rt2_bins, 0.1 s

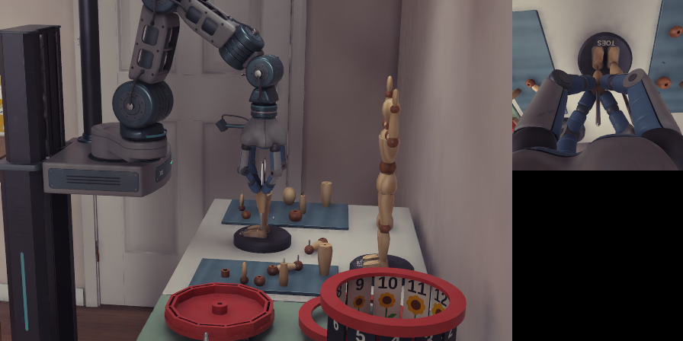R 453 -201 148, -1 0 -100, 76 65 0, 14, tips 0 -16 157, 18 0 157, 0 17 158, -16 0 157. Base. Camera 620 -1902 631, -10 96 -25, 99 11 1

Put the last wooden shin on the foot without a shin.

0 128 128 121 128 128 128 255 128 128 128 128 128 128 128 128 128 128 128 128 128 128 128
